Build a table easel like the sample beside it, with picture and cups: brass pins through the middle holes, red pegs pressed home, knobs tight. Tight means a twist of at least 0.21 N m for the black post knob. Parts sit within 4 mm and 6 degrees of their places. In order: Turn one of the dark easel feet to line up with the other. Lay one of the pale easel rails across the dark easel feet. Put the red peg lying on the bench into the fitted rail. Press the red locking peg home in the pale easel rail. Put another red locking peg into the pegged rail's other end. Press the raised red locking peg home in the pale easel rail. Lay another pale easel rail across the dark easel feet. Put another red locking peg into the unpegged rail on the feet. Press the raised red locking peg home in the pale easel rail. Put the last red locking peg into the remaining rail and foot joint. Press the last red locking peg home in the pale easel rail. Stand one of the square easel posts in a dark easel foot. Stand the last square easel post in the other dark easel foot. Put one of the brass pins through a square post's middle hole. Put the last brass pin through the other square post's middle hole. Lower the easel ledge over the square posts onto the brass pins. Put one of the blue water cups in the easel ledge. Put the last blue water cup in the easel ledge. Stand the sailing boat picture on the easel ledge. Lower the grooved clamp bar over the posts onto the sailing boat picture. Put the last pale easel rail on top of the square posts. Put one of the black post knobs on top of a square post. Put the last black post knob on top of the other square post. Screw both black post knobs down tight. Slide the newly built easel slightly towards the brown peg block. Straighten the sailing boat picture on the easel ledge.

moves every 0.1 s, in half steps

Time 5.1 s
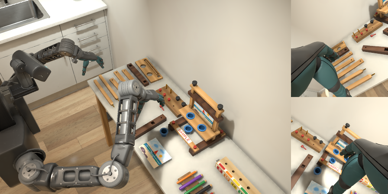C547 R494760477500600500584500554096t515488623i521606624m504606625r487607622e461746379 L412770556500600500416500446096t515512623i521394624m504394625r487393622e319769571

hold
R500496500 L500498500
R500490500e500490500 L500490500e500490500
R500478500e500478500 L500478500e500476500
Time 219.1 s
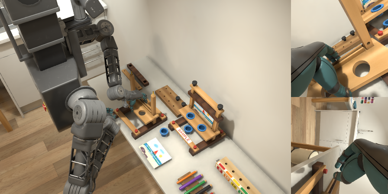C547 R440813507539557573412500547010t515534624i521559625m504559626r488560622e422771377 L476815526509599508421512439080t516501625i524406626m506406626r490457556e431723581

hold
L500502500t500487501i500506501m500506500
Lt500498500i500501500m500501500
Lt500502500i500498500m500498500
Lt500503500i500496500m500496500
Lt500505500i500495501m500493500r500501502
Lt500505500i500495500m500492500r500501505
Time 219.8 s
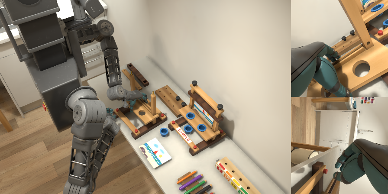C547 R440813507539557573412500547010t515534624i521559625m504559626r488560622e422771376 L476815526509599508421512439092t515507624i524400626m506400625r490458557e431723581

Lm500494500r500502506
Li499498500m500498500r500502506
L500496500m500501500r500501505
L500488500
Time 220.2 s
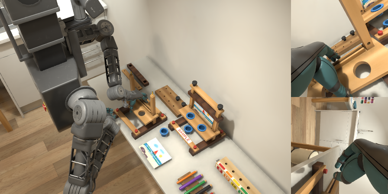C547 R440813507539557573412500547010t515534624i521559625m504559626r488560622e422771377 L476815526509599508421512439096t515509624i523398626m506397625r490460565e431723581

L502476501
L502460501r500500501
L502452501
L500462500
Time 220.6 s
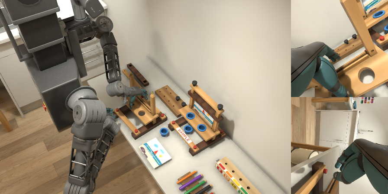C547 R440813507539557573412500547010t515534624i521559625m504559626r488560622e422771376 L477807526509599508421512439096t515509624i523399626m506397625r490460566e430718583

L500476500
hold
hold
hold
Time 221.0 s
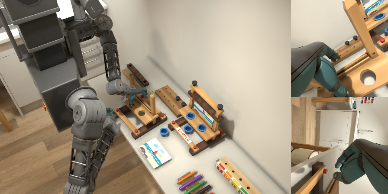C547 R440813507539557573412500547010t515534624i521559625m504559626r488560622e422771376 L476805526509599508421512439096t515509624i523399626m506397625r490460566e430716584

R498500499 L487506490t500489501i500506500m500509500
R495498497 L475514476497502498500t500487501i500509500m500512500
R489498491 L461524452495508497500t500489500i501509499m500511500
R483496490 L460528430494512494500t499497499i501507499m500505500e515544474
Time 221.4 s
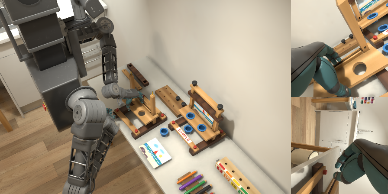C547 R439812506539557573412500547010t515534624i521559625m504559626r488560622e422771376 L471808519511599505419512442071t516496625i524409626m506409625r490460566e431719582

R477494484 L485524415491520495500t499498500i500503500m500504500
R471494483 L516516410491526495500m500502500
R468492479 L550504415493530496500t501491500i500503500m500505499r500500499
R465490477e475472479 L567500421496532500500t500498500i500501500m500501500r500499500
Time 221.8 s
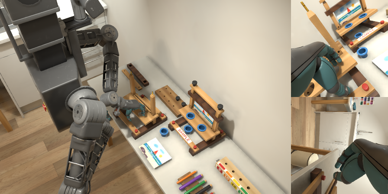C547 R433811502539557573412500547010t515534624i521559625m504559626r488560622e419767372 L476811501514599498410512458063t515491625i524413626m506414625r490460566e437725573

R463492476e474470478 L579500433496532502500t501491500i500505500m500505500r500500498
R464492479 L584506443498532503500t500503500i500499500m500499501r500500501
R466492478 L593518464500530504500i500499500m500498500
R468492479 L598530483503528506500r500500501e512512472
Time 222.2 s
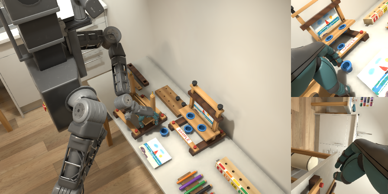C547 R425809498539557572412500548010t515534624i521559625m504559626r488560622e414761367 L494814490510599495403508479064t515492625i524413626m506413626r490460566e443722564

R472494484 L596540505506524510500e501530482
R476494486 L589548522509522512500e495546485
R481496489 L573552526508516510500e486560487
R485498489 L551554520506510506500e483566485
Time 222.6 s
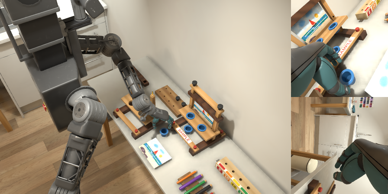C547 R421808495539557572412500548010t515534624i521559625m504559626r488560622e412757364 L511824493501600500400501493066t515493625i524413626m506412625r490460566e442731560

R490498494 L523544511503506502500e483552490
R495498497 L509528505e487534495
L501512503e491518499
hold
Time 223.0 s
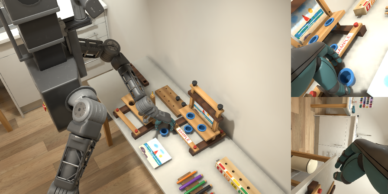C547 R420808494539557572412500548010t515534624i521559625m504559626r488560622e412755363 L513829494501600501400501495066t515493625i524413626m506412625r490460566e440739558

hold
hold
L500506500
L500512500e492518498
L500522500e489526496
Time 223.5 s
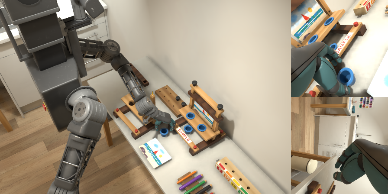C547 R420808494539557573412500548010t515534624i521559625m504559626r488560622e412755363 L513830494501600501400501495066t515493625i524413626m506412625r490460566e439740558

R498500499 L499528502e487530495
L499524502e490522494
R500500500 L498516499
hold
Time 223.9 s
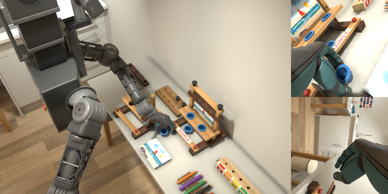C547 R419808494539557572412500548010t515534624i521559625m504559626r488560622e412755363 L513835495501600501400501495066t515493625i524413626m506412625r490460566e437745557

hold
L500500500
hold
Lt500497500i500504500m500505500
hold
Lt500497500i500504500m500505500
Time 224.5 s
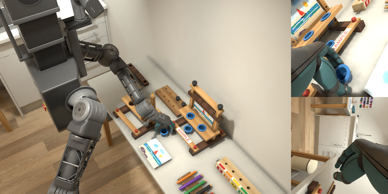C547 R419808494539557572412500548010t515534624i521559625m504559626r488560622e412755363 L513835495501600501400501495060t515491625i524416626m506416625r490460566e437745557

Lt500497500i500504500m500505500
Li500504500m500505500
Lt500497500i500504500m500505500
Lt500496500i500505500m500505500
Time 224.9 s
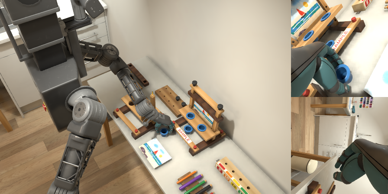C547 R419808494539557572412500548010t515534624i521559625m504559626r488560622e412755363 L513835495501600501400501495052t515488625i524420626m506422625r490460566e437745557

Li500505500m500505500
Lt500496500i500506500m500505500
Lt500501500i500506500m500501500
Lt500499500i500501500m500501500
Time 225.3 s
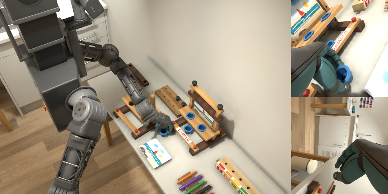C547 R419808494539557572412500548010t515534624i521559625m504559626r488560622e412755363 L513835495501600501400501495046t515487625i524426626m506426626r490460566e437745557

Lt500494499i500502499m500502499r500500499
Lt500488499i500503499m500505499r500500497
Li499504499
L500498500i499506499m500506499r500500497
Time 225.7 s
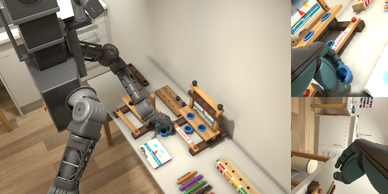C547 R419808494539557572412500548010t515534624i521559625m504559626r488560622e412755363 L513835495501600501400501495044t515485625i524426625m506426626r490460564e437745557

L500486500r500500497
L496470500
L481446496500504500500r500500497
L466426491502510501500
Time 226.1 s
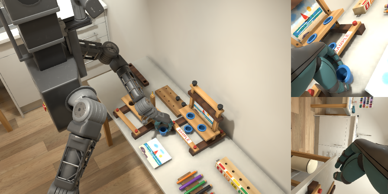C547 R419808494539557572412500548010t515534624i521559625m504559626r488560622e412755363 L511829494501600501400501496044t515485625i524427625m506427626r490460560e437742560

L447418488503514499500t501490498r500499497
L435422485503518499500
L426426492502522501500
L426426500502526501500t501490499r500499498
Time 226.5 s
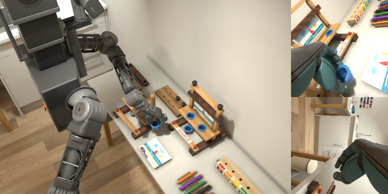C547 R419808494539557573412500548010t515534624i521559625m504559626r488560622e412755363 L498812491502600502400502509043t515485624i524427625m506427626r490459557e436732570

L425432514502530501500
L426440528502534501500
L432450541502536501500
L437458551500536500500
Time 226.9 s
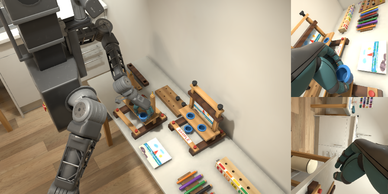C547 R419808494539557573412500547010t515534624i521559625m504559626r488560622e412755363 L483799497503600503405502532043t516486624i524427625m506427626r490458556e428720584

L440468562499536502500
L440476574499532502500
L448490588499522502500
L460504597498510503500
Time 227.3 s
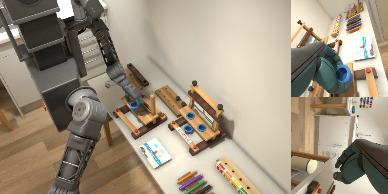C547 R419808494539557573412500547010t515534624i521559625m504559626r488560622e412755363 L471793512503600501415502552043t516486624i524427625m506427626r490458556e411709598

L474520600498496503500e406494542
L486532596498488503500e412522532
L491544576498488503500
L496548551499490502500
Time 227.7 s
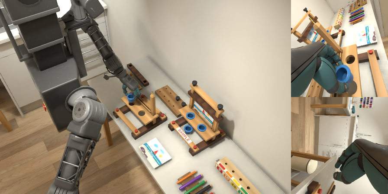C547 R419808494539557573412500547010t515534624i521559625m504559626r488560622e412755363 L466799531501600500412501548043t516486624i524427625m506427626r490458556e394710605

L499540525
L499524509
L500510500
Le496512500
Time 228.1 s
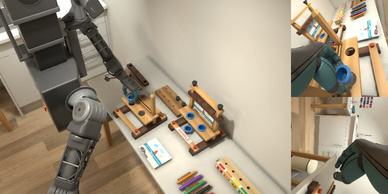C547 R419808494539557572412500548010t515534624i521559625m504559626r488560622e412755363 L466805534500600500411501545043t516486624i524427625m506427626r490458556e392714606

hold
hold
L501500498504500498500
L499500497507500492500
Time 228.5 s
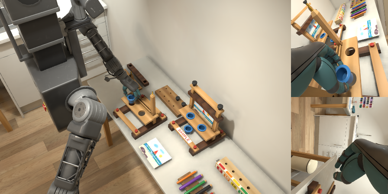C547 R419808494539557573412500548010t515534624i521559625m504559626r488560622e412755363 L466805534501600501411501546043t516486624i524427625m506427626r490458556e391715605

L499500495508500491500
L498500496508500491500
L501500498506500494500
hold
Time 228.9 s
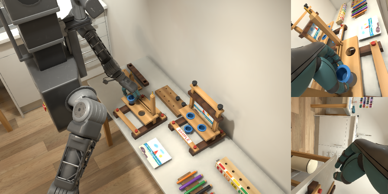C547 R419808494539557572412500548010t515534624i521559625m504559626r488560622e412755363 L466806533507600506411503546043t516486624i524427625m506427626r490458556e390719605

hold
hold
L498506499t499490499i500505499m500505498r500499500
L498514499
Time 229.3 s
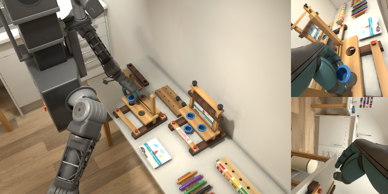C547 R419808494539557573412500548010t515534624i521559625m504559626r488560622e412755363 L466806533507600506411503546043t515486624i524427625m506428625r490457556e390719605

L498522499
L500526500e495524497
L500530500e490536494
L500530500
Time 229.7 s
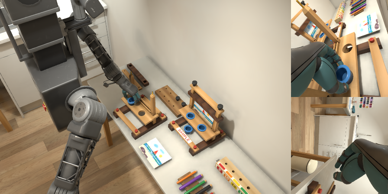C547 R419808494539557572412500548010t515534624i521559625m504559626r488560622e412755363 L466812533507600506411503546043t515486624i524427625m506428625r490457556e389724604

L500522500
L502510501
L502504501t501490500
hold
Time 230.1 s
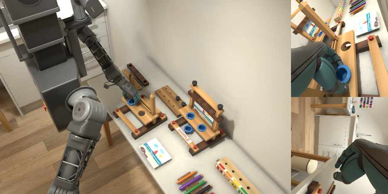C547 R419808494539557572412500548010t515534624i521559625m504559626r488560622e412755363 L466814533507600506411503546044t515486625i524427625m506428625r490457556e389726604

hold
hold
Rt500499501i500503501m500499499
Rt499489502i499514503m500492492r500495497
Rt499473502i497530502m501483475r502482483 Lt502490499m500504499
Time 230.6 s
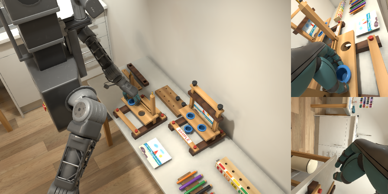C547 R419808494539557572412500548014t515531625i521564627m504556623r487559621e412755363 L466814533507600506411503546043t515486625i524427625m506428625r490457556e389726604

Rt500462499i495538498m502486461r503477462
Rt501465496i495531495m502494462r501489456
Rt501479496m501501481r500499466
Rm500500493r500503484
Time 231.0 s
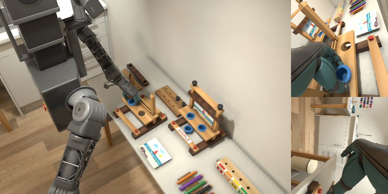C547 R419808494539557573412500548068t515491624i515604624m506543579r490540573e412755363 L466814533507600506411503546043t516486625i524427625m506428625r490457556e389726604

Rm500501495r500501493
Rt500499500
hold
hold
hold
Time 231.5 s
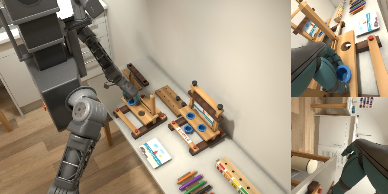C547 R419808494539557572412500548072t515488623i515606623m506544574r490541566e412755363 L466814533507600506411503546043t516486625i524427625m506428625r490457556e389726604

hold
R516498500500502500500t500504501i500496501 Li499504500
R539496500497504501500t500517502i500482502 Lt500496500i500502500m500502500
R570492499496508502500t500516501e513512505 Lt500501500i500499500m500499500
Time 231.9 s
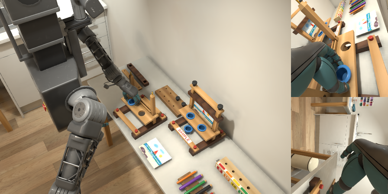C547 R425807494540558571413500549055t515499625i515594626m506544574r490541566e413756363 L466814533507600506411503546044t516486625i524427626m506427625r490457556e389726604

R592490501495512504500t500512500i500487500e519518507 Lt500503500i500498500m500498500
R604488501495514504500t500509500i500489500e526524511 L500492500t500505500i500496500m500496500
R608488501495514504500t500506500i500494500e531528514 L500482500t500506500i500492500m500491500r500501503
R608490501495514504500t501524497i502477497m500500498r500500498e535530516 L500462500t500501500r500502506
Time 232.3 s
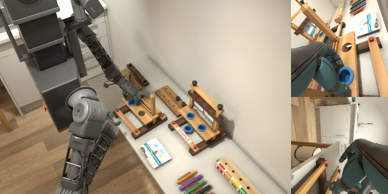C547 R447805494545561565418499557037t515511625i515581625m506544574r490541566e418761365 L466812533507600506411503546057t516492625i524420626m506420625r490458557e389725604

R609492499495514504500t500504500i500498500m500499500r500499500e537530520 L500444500r500503507
R609494499495514504500t500504500i500497500m500500501e541532522 L500424500500498500500t499497500m500499500r500501506
R608496501495514504500t499493501i499509501r500500501e544532524 L500412500499498497500t499498499r500500504
R608498501495514504500e547530527 L500406500499498497500
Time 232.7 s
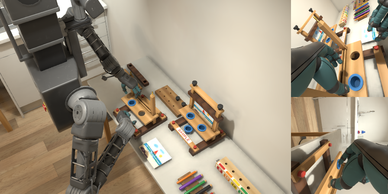C547 R470804494548565558424498565029t515516625i515577625m506544574r490540566e427767370 L466795533508599506411505545056t515489625i524418625m506417625r490459565e387717606

R608498501495514504500e550528529 L499406502498496499500
R608500501495514504500e552528530 L501406503498496499500r500500501
R607504500495514504500e553526531 L503406506499494497500
R607510500495512504500e554522534 L508412521500492496500
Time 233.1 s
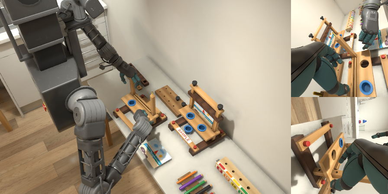C547 R493804493551569551431498572032t515514625i515579625m506544574r490540566e439773376 L467775534510599506409507541056t515489624i524418625m506418625r490459566e382707608

R607518500495512504500e554520534 L513422540497488494500
R604526501495514504500e552516538 L519442562496486491500
R600536499494514503500e549516538 L524466577496482491500
R598544499495512504500e547514539 L528492586495480488500
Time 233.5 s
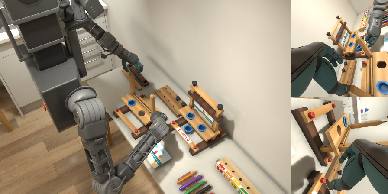C547 R515811493553572544438499578032t515514625i515579625m506544574r490540566e450777384 L471765548516599504406514530056t515489624i524418625m506418625r490459566e372702608

R595550500495512504500e546512541 L528514586495480488500
R592552501495512504500e545508542 L521542575497480489500
R592552501496512502500e544508544 L517564558496482491500
R580550503496510502500e541506545 L510574534498486492500
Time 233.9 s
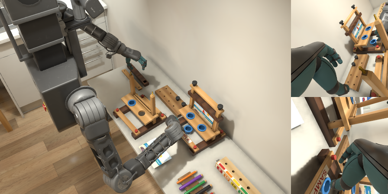C547 R535822493555575537445499583032t515514625i515579625m506544574r490540566e460779393 L476774563522597504404521517056t515489624i524418625m506418625r490459566e366707608

R563546507496506502500e533504543 L504570516499492495500
R539534509 L501552505499496497500
R519520507 L500534500499496497500
R505508503 L501516498
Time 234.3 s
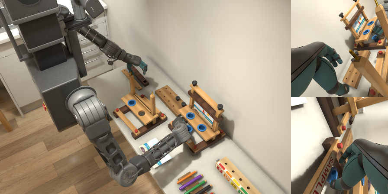C547 R543828495554576536446499584032t515514625i515579625m506544574r490540566e465779400 L476784563525597504404524513056t515489624i524418625m506418625r490459566e367713608

R500504500 L498506499500500500500
hold
L500498500
R500500500
R503504502
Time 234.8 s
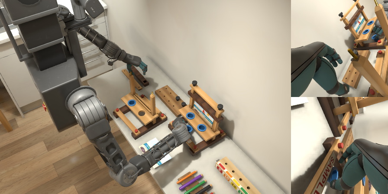C547 R543828495555576535446500584032t515514625i515579625m506544574r490540566e465780400 L476784564525597504404524513056t515489624i524418625m506418625r490459566e367713608

R507510504
R514518508
R519524511
R521524512
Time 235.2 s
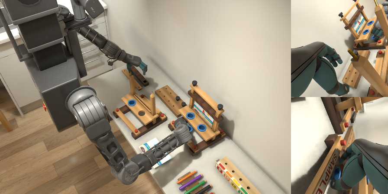C547 R546831496555576535446500584032t515514625i515579625m506544574r490540566e467780403 L476784563525597505404524513056t515489624i524418625m506418625r490459566e367713608

R517524510500502500500
R512518507
R507510504
R503504502
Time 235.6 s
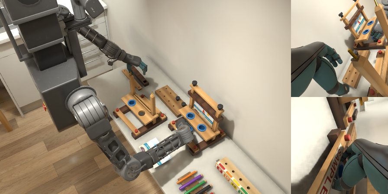C547 R548835498555576535447500585032t515514625i515579625m506544574r490540566e469780407 L476784564525597505404524513056t515489624i524418625m506418625r490459566e367713608

hold
hold
hold
Rt500507500i500495500
hold
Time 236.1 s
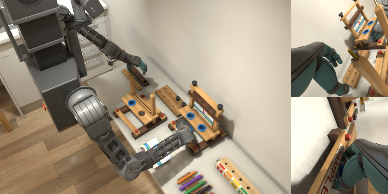C547 R548835498555576535447500585030t515516625i515578625m506544574r490540566e469780407 L476784563525597504404524513056t515489624i524418625m506418625r490459566e367713608

Ri500495500
Rt500505500i500495500
Rt500500499i500495500
Rt500503499i500497499m500500499
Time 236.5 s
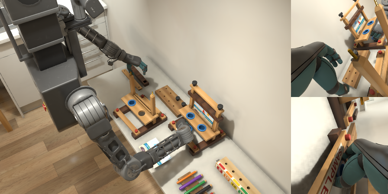C547 R548835498555576535447500585023t515521625i515574626m506544574r490540566e469780407 L476784563525597504404524513056t515489624i524418625m506418625r490459566e367713608

Rt501508499i501494499m500500497r500500497
Rt501509499
R498498499i500493499m500500497r500500497
R495494497t500506499i500492499m500500497r500500497
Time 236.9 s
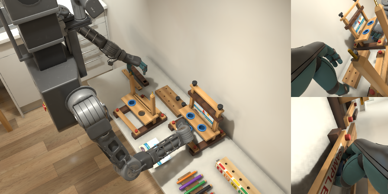C547 R548835498555576535447500585019t515524624i515572625m506544571r490540563e469780407 L476784564525597504404524513056t515489624i524418625m506418625r490459566e367713608

R490486494m500500497
R485480489t500504499i501495499m500500497r500500497
R487474490t500503499i501496499m500500497r500501498
R490470494m500500499
